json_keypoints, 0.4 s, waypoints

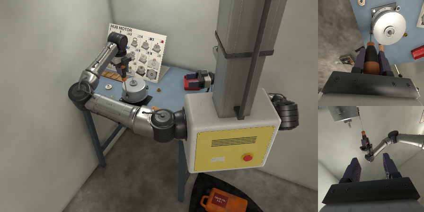R 452 63 1008, -3 100 0, -100 -3 0, 56. L 502 407 1070, 0 0 -100, 59 -80 0, 29. Base. Camera -668 272 1922, 72 -3 -69, -8 -100 -4
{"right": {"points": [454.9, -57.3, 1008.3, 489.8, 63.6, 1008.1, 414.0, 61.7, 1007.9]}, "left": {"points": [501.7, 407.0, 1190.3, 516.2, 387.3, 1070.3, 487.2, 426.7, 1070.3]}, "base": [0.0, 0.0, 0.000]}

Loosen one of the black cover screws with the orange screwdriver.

{"right": {"points": [454.8, -57.2, 1008.2, 489.7, 63.7, 1008.1, 413.9, 61.8, 1008.0]}, "left": {"points": [498.7, 409.6, 1188.3, 520.2, 407.1, 1068.3, 477.5, 411.6, 1068.3]}, "base": [-0.1, 0.0, 0.000]}
